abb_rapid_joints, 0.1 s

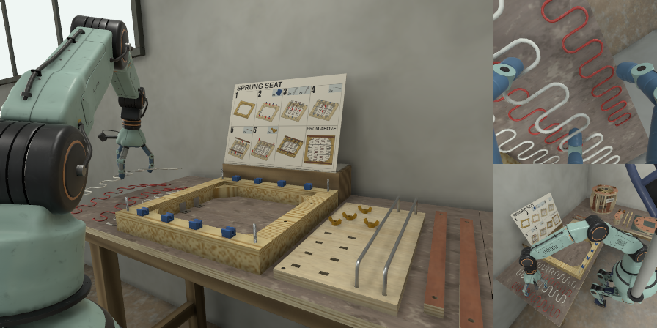R joints -44 41 64 1 59 12, 442 479 89, 0 21 -98, 87 48 10, 108, tips 0 -66 147, 49 28 147, -55 32 147. Torso joints 152. Base. Camera -200 -458 283, 81 56 -18, 56 -83 -4
MoveAbsJ [-43.6,40.8,64.1,1.2,58.6,12.4], vmax, fine, tool0;
g_MoveTo 108.4;
Set_thumb [0.0,-66.5,146.6];
Set_index [48.7,27.8,147.1];
Set_middle [-55.2,32.4,146.8];
Set_torso [151.7];
Set_base [0.0,0.0,0.0];

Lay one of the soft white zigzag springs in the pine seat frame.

MoveAbsJ [-41.6,34.6,69.0,1.8,59.9,10.1], vmax, fine, tool0;
g_MoveTo 94.2;
Set_thumb [0.0,-62.5,147.3];
Set_index [48.7,28.8,147.1];
Set_middle [-51.2,27.4,146.8];
Set_base [0.2,0.0,0.0];
